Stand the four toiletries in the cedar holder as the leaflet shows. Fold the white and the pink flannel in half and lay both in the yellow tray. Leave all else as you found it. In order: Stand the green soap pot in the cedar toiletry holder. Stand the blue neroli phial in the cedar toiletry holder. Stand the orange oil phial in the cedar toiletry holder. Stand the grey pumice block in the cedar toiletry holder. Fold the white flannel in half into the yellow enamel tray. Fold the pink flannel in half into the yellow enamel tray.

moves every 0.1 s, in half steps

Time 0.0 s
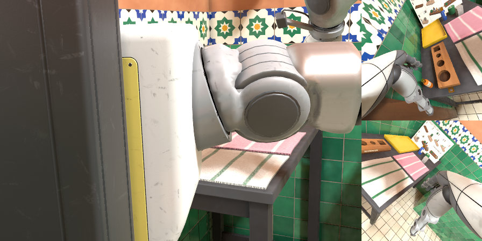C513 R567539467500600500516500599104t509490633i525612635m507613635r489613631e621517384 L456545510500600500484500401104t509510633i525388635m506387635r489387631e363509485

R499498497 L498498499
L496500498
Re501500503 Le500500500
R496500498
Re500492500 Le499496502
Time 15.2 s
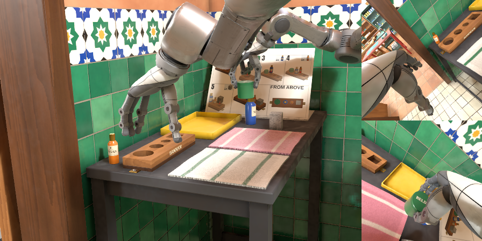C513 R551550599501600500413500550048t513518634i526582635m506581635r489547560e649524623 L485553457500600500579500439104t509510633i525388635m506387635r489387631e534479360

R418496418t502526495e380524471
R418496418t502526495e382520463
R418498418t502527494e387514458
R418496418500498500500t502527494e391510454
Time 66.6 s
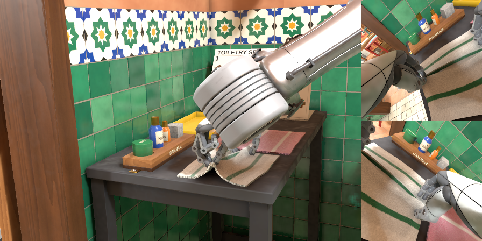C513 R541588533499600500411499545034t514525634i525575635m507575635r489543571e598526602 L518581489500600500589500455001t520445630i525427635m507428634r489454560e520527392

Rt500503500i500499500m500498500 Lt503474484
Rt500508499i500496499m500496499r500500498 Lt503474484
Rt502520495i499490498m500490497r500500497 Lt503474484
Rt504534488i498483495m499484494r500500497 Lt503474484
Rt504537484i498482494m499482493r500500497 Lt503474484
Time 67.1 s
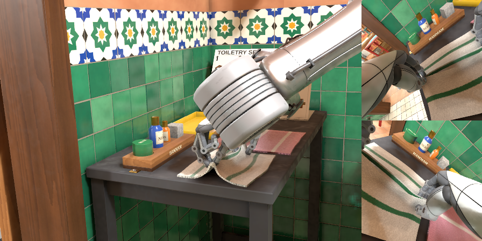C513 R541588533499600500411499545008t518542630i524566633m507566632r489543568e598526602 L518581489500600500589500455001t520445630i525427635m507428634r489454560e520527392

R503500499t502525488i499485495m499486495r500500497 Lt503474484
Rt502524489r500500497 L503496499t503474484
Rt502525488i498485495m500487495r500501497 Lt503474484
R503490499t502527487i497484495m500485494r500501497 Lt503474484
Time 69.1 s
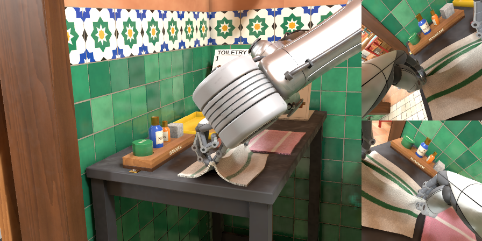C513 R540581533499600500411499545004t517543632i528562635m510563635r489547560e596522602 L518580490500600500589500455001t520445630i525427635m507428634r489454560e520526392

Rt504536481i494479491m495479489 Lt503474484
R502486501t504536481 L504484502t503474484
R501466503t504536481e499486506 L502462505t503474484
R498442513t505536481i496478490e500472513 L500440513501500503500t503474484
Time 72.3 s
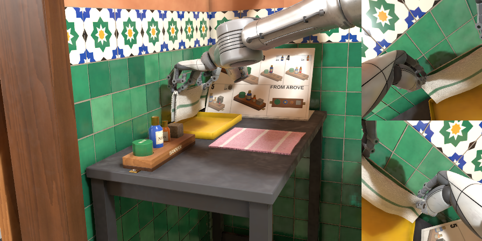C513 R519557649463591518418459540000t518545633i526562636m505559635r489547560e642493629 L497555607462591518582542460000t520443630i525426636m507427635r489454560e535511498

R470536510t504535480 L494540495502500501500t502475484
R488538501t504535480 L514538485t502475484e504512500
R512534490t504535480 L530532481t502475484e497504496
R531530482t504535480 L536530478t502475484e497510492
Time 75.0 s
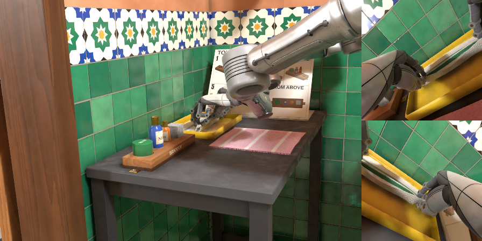C513 R534584641462591518418458540000t518545633i527562636m505560636r489547560e656515626 L516583597462591518581542460000t520443630i525426636m507427635r489454560e538527492

R502496496t497493500i498508499m502511499r500497507 L501494498t495518503i500499499m500498499r500503507
R502494496t495473502i497522500m502521500r500498507 L502494496t493537505i500489500m500488500r500502507
Rt495468502i499522499m501525500r500499506 L502494496t493541504i501485500m500485501r500501506
R501492498t496475501i500517500r500499505 L500494496t496526501i501489500m500490501r500500505
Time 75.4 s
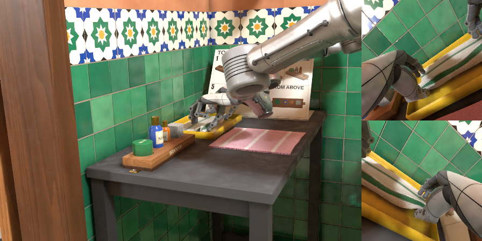C513 R534583641462591518418458540041t514523634i526580636m507580635r489544568e656515626 L516583597462591518581542460042t514476634i525417635m507417635r489456568e537526492

R502490496499498497500t499491500i500506500m500507500 L502492496499500497500t499509500e499490506
R505486494494498486500t500499500 L504486496494500486500t500501500
R509480491489500477500i500499500m500499501 L510482494489500474500
R516476490487500473500m500499500 L516482490488500471500
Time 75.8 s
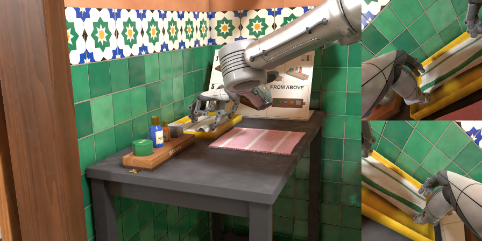C513 R536581640472595513414469541056t513515634i526586636m507587636r489543571e653508628 L517580596473595513586530459055t513485634i526413635m507414636r489456571e535524492

R525482486489500474500t500501500 L522484487488500476500
R539486480489500477500 L536488478490500479500
R551492465491500482500 L549490469491500482500e490496493
R556486448493500487500 L554488451493500487500e481498479
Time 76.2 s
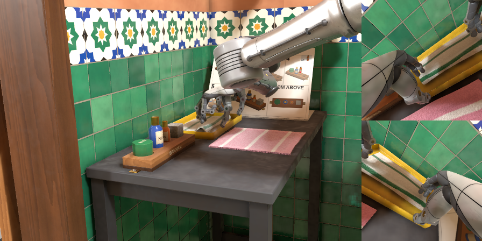C513 R545579635486599507411485543055t513515634i526586636m507586635r489543571e653498630 L526579592487599507589515457055t513485634i526413635m507414636r489456571e533522490

R555480431494500490500 L551482434494500490500e472502466
R556478416496500491500 L548480414496500491500e466508452
R557484405496500489500 L546482405496500491500e465512444
R557490401496500489500 L547490398494500490500e469518442
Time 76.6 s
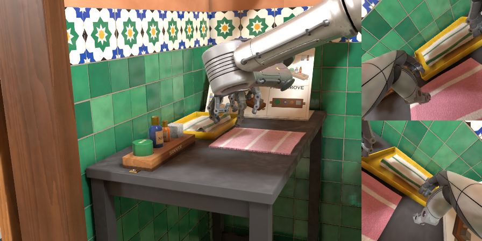C513 R556575619492600504410491544055t513515634i526586636m507586635r489543571e660494630 L536575574492600505590509456055t513485634i526413635m507414636r489456571e526523481

R555500400496500491500 L549500399494500490500e475524443
R555512405496500491500 L548514401493502492500e483530444
R552522410496500491500 L544524408495502493500e489530447
R540528426496502494500 L535530426495500493500
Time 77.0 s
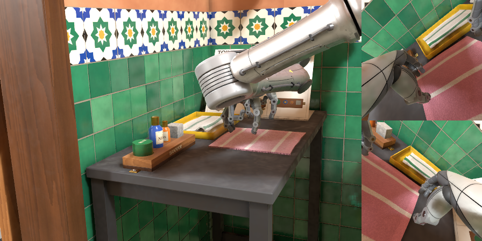C513 R567578600498600501410498544055t513515634i526586636m507586635r489543571e662495630 L545578555498600502589503455055t513485634i526413635m507414636r489456571e522529468

R529530447496500494500 L524530447
R515530470 L515532470497500496500
R508530484 L508532484
R504530493 L504532493
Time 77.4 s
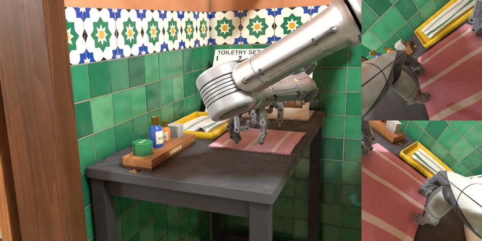C513 R570585595500600500410500544055t513515634i526586636m507586635r489543571e661501629 L548585550500600501589500455055t513485634i526413635m507414636r489456571e522534463

R502526496 L502528496
R501516498 L500516496
hold
L501502498
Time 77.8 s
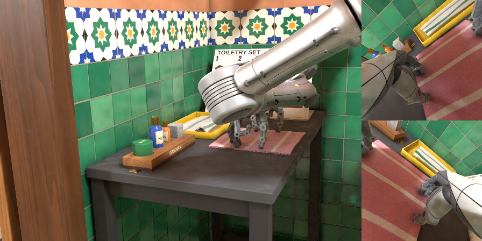C513 R570588595500600500410500544055t513515634i526586635m507586635r489543571e660503629 L548587550500600501589500455055t513484634i526413635m507413635r489456571e523536463

Li499501501
Rt500502500i500498500m500499501 Lt500498500i499502501m500502500
Rt501505500i500495500m500496501 Lt501495500i500505500m500505500
Li500506500
Ri500495500m500495500 Lt501495500m500505500
Rt501505500i500495500m500494500 L502502496t501496500i500506500m500505500
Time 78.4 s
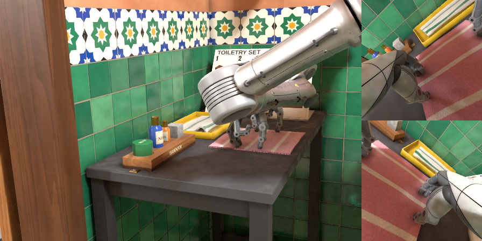C513 R570587595500600500410500544051t513516634i526583636m507585636r489543571e660503629 L548587550500600501589500455049t513481634i526416636m507415636r489456571e523536463

Ri500494500 Lt501496500i500507500m500506500
Ri500494500m500499500 Lt501496500
Rt501505500i500494500 Lt501496500i499508499m500506499
Rt501505500i500493500 Lt501495500i499509499m500506499
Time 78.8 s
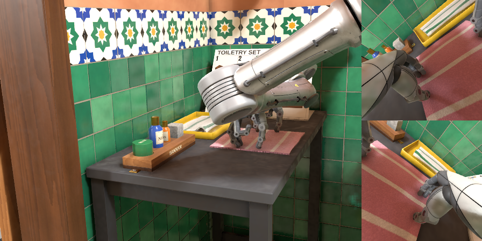C513 R570587595500600500410499544048t513518634i526578636m507584636r489543571e660503629 L548587550500600501589501455043t514479634i526420636m507419636r489456571e523536463

Ri500492500 Lt501495500m500506500
Rt501506500i500497499 Lt501495500i500507500m500505500
Rt501506500 Lt501494500i500507500m500505500
Rt501506500 Lt501494499i500507499m500506499
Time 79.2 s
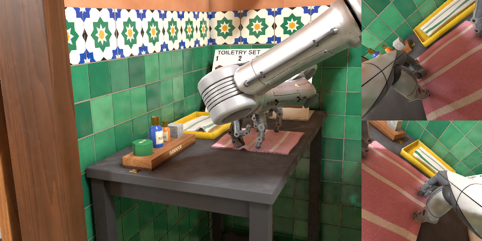C513 R570587595500600500410499544045t513519635i526578636m507585636r489543571e661503629 L548587550500600501589501455035t514475635i526425636m507423636r489456571e523536463

Rt501507500 Lt501494500i500504499m499506500
Ri499498500 Lt501494500m499506500
Rt501511498i499494499m500495499 Lm500506500
Rt503527493i498486497m500486497r500501497 Lt501493499m500507499
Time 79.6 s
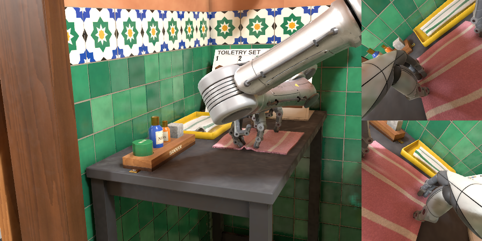C513 R570587595500600500410500544043t514522635i526577636m507585636r489543571e660503629 L548587550500600501589501455027t515471635i526427636m507427636r489456571e523536463

Rt505541485i498479494m499479494r500500497 Lt501493499m500501499
Rt504537484i498480493m499480493r500500497
Rt502523489i498484494m499486495r500500497 Lt501494500
Rt501521490i498484495r500500497
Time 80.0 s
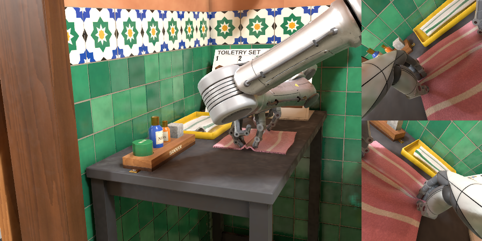C513 R570588595500600500410500544004t518546629i525565633m506568631r489544567e661503629 L548587550500600501589500455023t516467635i526427636m507428635r489456571e523536463

Rt502522490i498483495m500490497r500500497 Lt501494500
Rt502524489i497482494m500488496r500501497 Lt501492499
Rt502525487i497480493m500487495r500501497 Lt501494499
Rt502526487m500486495r500501497 Lt502481494i498510498m499508498r500500499
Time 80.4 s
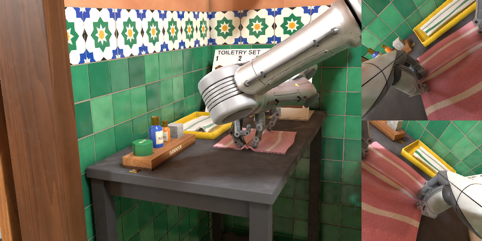C513 R570587594500600500410500544003t518547630i525565634m506567633r489544564e661503629 L548587550500600500589500455021t516465635i526427636m507427635r489456571e523536463

Rt503527486i497479492m499486494 Lt504467486i497517495m499515494r500500497
Rt503528486i495479492m499485494r500501498 Lt505460478i497522492m499520491
Rt503528485 Lt504469482r500500497
R501502498t503529485i496478491r499502499 L501500498t503470483r500500497
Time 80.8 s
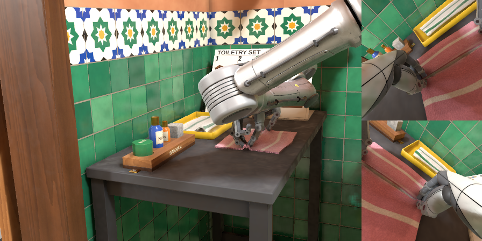C513 R570587594500600500410500544002t518546631i523564635m507565633r489546560e661503629 L548588550500600501589500455002t519451631i526433635m507433634r489456568e523536463

R501492498t503530485i498477491m499485493 L501488498t503470483r500500497
R502478496t503530484 L502476501t503470482m499517492r500499497e494484508
R500466496t503531484i498476490 L503464499t504470482i497520492r500499497
R500462496t504531483i500475489m499485493 L501462498t504470482r500499497
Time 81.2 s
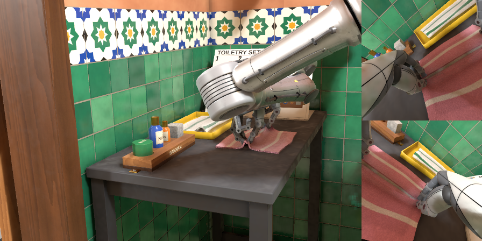C513 R570584594500600500410500544001t518546631i521564636m506563633r488547560e661501629 L548584550500600500589500455002t519451631i526433635m507433634r489455564e522534464

R501472498t504531483 L501474498t504470482r500499497
R501488498t504531483i500474489 L501488498t504470482
Rt504531483 Lt504470482m498518492r500499498
Rt504531483 Lt504470482r500499499
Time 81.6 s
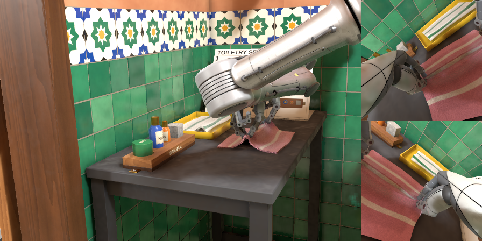C513 R570581594500600500410500544001t518546631i521564636m505563634r488547560e661499629 L548580550500600500589500455002t519451631i526433635m507433634r489454561e522532464

Rt504532482m500485492 Lt504469482
Rt504532482 Lt504469482
Rt504532482 L502500496t504469482
Rt504532482 Lt504469482
Rt504532482 Lt504469482
Rt504532482 Lt504469482
Rt504532482 Lt504469482
Rt504532482 Lt504469482
R501486498t504532482 L501486498t504469482
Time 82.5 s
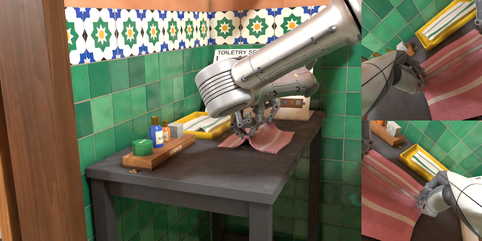C513 R570581594500600500410500544001t518546631i521564636m506563634r488547560e661499629 L548581550500600500589500455002t519451631i526433635m505434634r489454560e522533464

R499462502502502501500t504532482 L499464502t504469482
R496438512503502504500t504532482 L496442512501500503500t504469482e492470521
R495424524502500505500t504532482 L495424524502498505500t504469482e494458535
R491418536504500506500t504532482 L494416535503498508500t504469482e496452543
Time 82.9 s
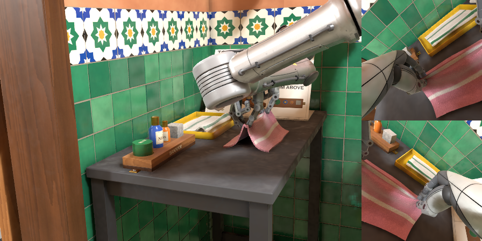C513 R569570597498600501410498544001t518546631i521564636m506563634r488547560e663492630 L547571553499600501590502456002t519451631i526433635m505434634r489454560e521528468

R487416543505500507500t504532482 L490414542503500508500t504469482e497444546
R480422548504500509500t504532483 L478422547504500509500t504469482e491422545
R467432553505500512500t504532483 L467432553505498512500t504469482e491420540
R452448559507500513500t504532482 L452448559506498514500t504469482e497438532
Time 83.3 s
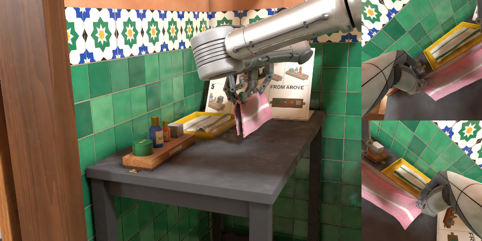C513 R565555607492600504411491544001t518547632i521565637m506563634r488547560e668482629 L543555563492600503590509457002t519451631i526433635m505434634r489454560e519513477

R439466563508500515500t504532482i499473488 L439468563508500515500t504469482e503458526
R431480566507500517500t504532482 L429482565510500516500t504469482
R426490566507500517500t504532482 L425490565510500516500t504469482
R426492566510500516500t504533482i493476490m500484492 L423494564510500516500t504469482
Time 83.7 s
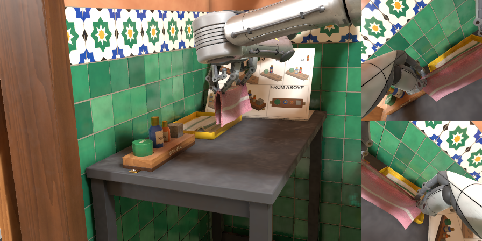C513 R550550621482598509412480543000t518546632i529560636m505563634r488547560e664484630 L529550577482598508588520458001t519451631i526432635m505433635r489454560e520507482

R426494566510500516500t504533482 L424494562510502516500t504469482e512486524
R426494566510500516500t504533482 L425494563510502516500t504469482e517486529
R426494566510502516500t504531482i496473488m500484492 L424494562509500518500t504470482e522492531
R426494566509502518500t503530483 L424494562510500516500t504470482i496521492e527496536
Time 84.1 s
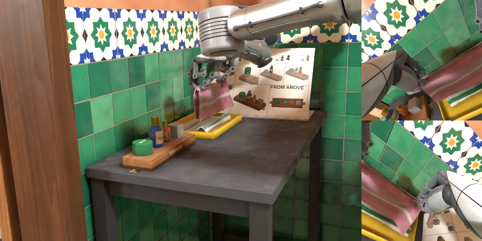C513 R535548636472595514415468542000t520554630i524560636m505560633r488547560e655489630 L513549592472595513585531458001t519450631i526432635m505433635r489454560e524503488

R426496566509500518500t503526485m501485492 L425496560510500516500t504470482e531502536
R433502558509500513500t503526484 L430502554510500516500t504470482e535506538
R444512544506500510500t503526484 L442514540t504470482e534514531
R458526530t503527484i493477489m498485492 L454526524505500507500t504470482e529520526
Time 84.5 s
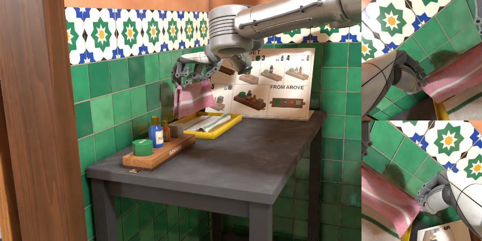C513 R520549648463591518418459540000t519554630i527559636m508559633r488547560e645494630 L499550604463592517582540460001t519450631i525432635m505433635r489454560e530503495

R469538518503502504500t503527484 L467538512t504470482
R487542503t502525485m500491495 L487542503t504470482
R513538488t502524485i492476489m501500500 L512538490t504470482
R532532480t502524485m500500501 L532532480t504470482
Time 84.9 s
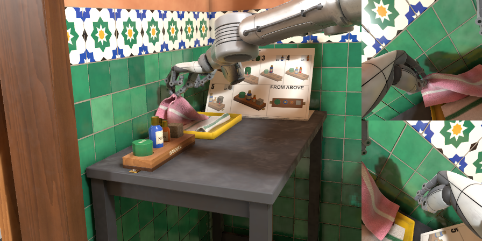C513 R516556650462591519419458540000t520557629i528559636m505545626r488547560e642500629 L494557606462591518582542461001t519450631i524432635m505434635r489454560e533508497

R540528478t502525485i492475489 L541532476t504470482
R540530478t502525485m500499500 L540530478t504470482
R529524483t502525485 L529524483t504470482
Rt502523486i493474489r500500499 L513512491t504470482
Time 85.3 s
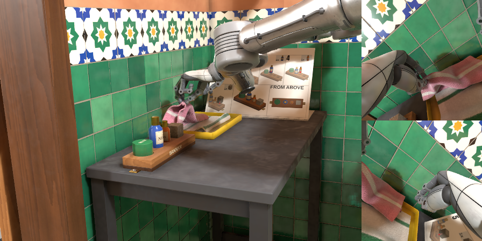C513 R524562647462590519419457540000t520557629i527561637m505545627r488547560e648503629 L502563602462591518581543461001t519450631i524432635m505434635r489454560e532513494

Rt503515491i494479492m500503503r500501498 Lt504470482
Rt502508495i496483494m501506504r500501498 Lt504470482
Rt500500498i498488496m501509505r500501498 Lt504470482
Rt499492501i498494498m501511505r500501498 Lt504470482
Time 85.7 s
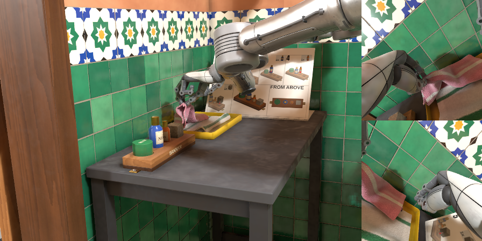C513 R524563646462590519419457540000t520555630i529559637m506549630r489547558e648504629 L503564602462591518582542461001t519450631i524432635m505434635r489454560e532513494

Rt498492502i498496499m501510505r500500501 Lt504470482
Rr500499504 Lt504470482
Rt499496501r500498505 Lt504470482
R494504495498500495500t499493501i501503501m500505501r500498505 Lt504470482
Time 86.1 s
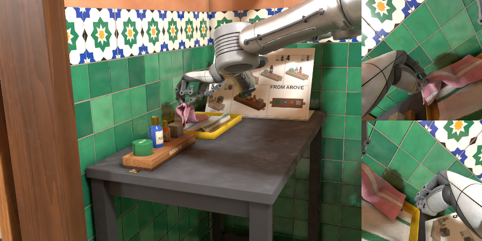C513 R524563646462590519419457540000t518547631i527557636m507559634r489546561e648503629 L503564602462591518582542461001t519450631i524432635m505434635r489454560e532513494

R487510491495500488500t497482501i501515502m500514501r501498506 Lt504470482
R479514487492500485500t496474502i500521501m500520501r501498507 Lt504470482
R479514487492500485500t496478501i499520500m500517500r500499506 Lt504470482
R479514487492500485500t498488500i499515498r500500504 Lt504470482
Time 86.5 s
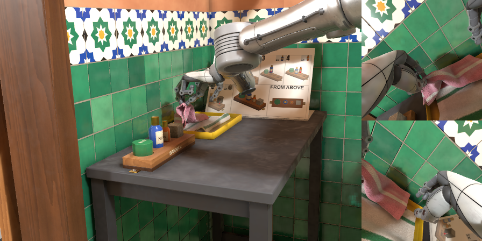C513 R521567645470594515415467542038t514523633i527576638m507578635r489543569e641501628 L502564602462591518582542461001t519450631i524432635m505434635r489454560e532513494

R481514488493500483500i499507498r500500502 Lt504470482
R481514488493500483500t500499500 Lt504470482
R479514487492500485500i499500499 Lt504470482
R479514489492500485500i500499499 Lt504470482
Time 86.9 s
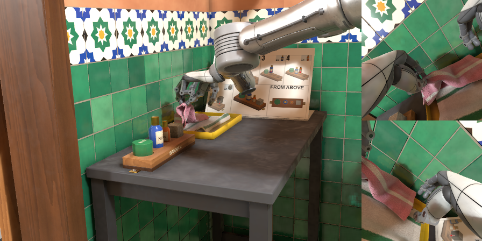C513 R517570643482598509412480543047t513519633i526583636m507581635r489543571e633501627 L503564602462591518582542461001t519450631i524432635m505434635r489454560e532513494

R479514489492500485500t500501501i499499499 Lt504470482
R479514487493500483500 Lt504470482
R479514487493500483500 Lt504470482
R483516489494500486500 Lt504470482
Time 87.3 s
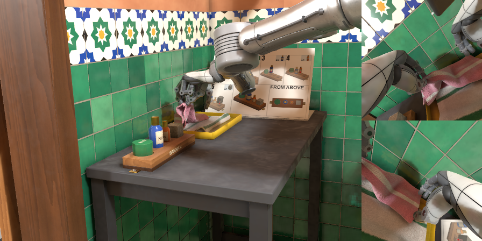C513 R513574641493600503411493544046t513519634i525582635m507581635r489543571e623502624 L503564602462591518582542461001t519450631i524432635m505434635r489454560e532513494

R488520489496500491500 Lt504470482
R493520492498500495500 Lt504470482
R496518494 Lt504470482
R499518493 Lt504470482
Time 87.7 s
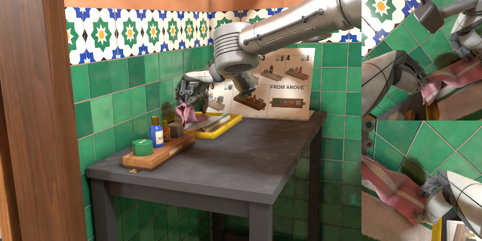C513 R511578640499600501410498544046t513520634i525582635m507581635r489543571e618505622 L503564602462591518582542461001t519450631i524432635m505434635r489454560e532513494

R501520494 Lt504470482
R500520496 Lt504470482
R500520496 Lt504470482
R500512496 Lt504470482
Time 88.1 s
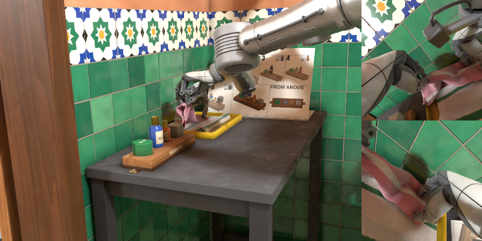C513 R511583639498600501410498544045t513520634i525581635m507581635r489543571e618507621 L503564602462591518582542461001t519450631i524432635m505434635r489454560e532513494

Lt504470482
R502506496i501501500m500502501 Lt504470482
Lt504470482
Ri501502501 Lt504470482
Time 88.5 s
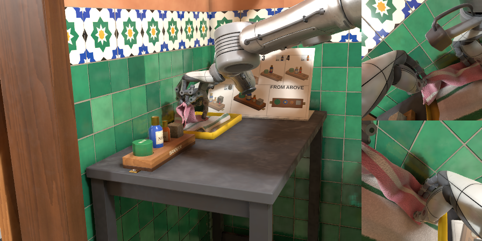C513 R511583639498600502410497544044t514520634i525580635m507580635r489543571e618507621 L503564602462591518582542461001t519450631i524432635m505434635r489454560e533513494

Rm500503502 Lt504470482
Rt500501500i500501501m500502502 Lt504470482
Rt501504500i500497500m500497501 Lt504470482
Rt501505500i500494500m500495500 Lt504470482
Rt501505500i500494500m500494500 Lt504470482
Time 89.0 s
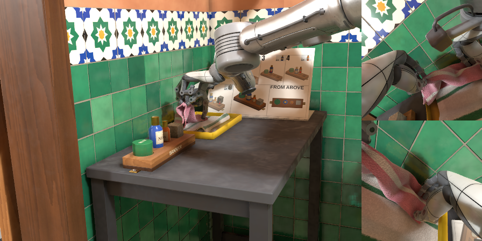C513 R511584639498600502410497544037t514522634i525576636m507576635r489543571e617508621 L503564602462591518582542461001t519450631i524432635m505434635r489454560e533513494

Rt501504500i500494500m500495500 Lt504470482
Rt501504500i500494500m500495500 Lt504470482
Rt501505500i500494500m500495500 Lt504470482
Rt501505500i500494500m500495500 Lt504470482
